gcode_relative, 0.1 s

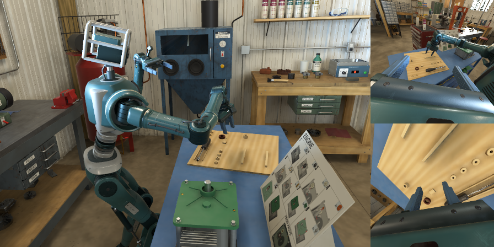R 546 -220 132, 29 2 -96, -90 -32 -28, 50. L 346 173 391, 41 -88 -24, -91 -39 -12, 110. Base. Camera -145 -1331 682, 35 86 -37, 92 -39 -4

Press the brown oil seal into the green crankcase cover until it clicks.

T1 G91 G1 X4.9 Y21.7 Z-6.3 A-0.3 B2.9 C2.6 S50.1
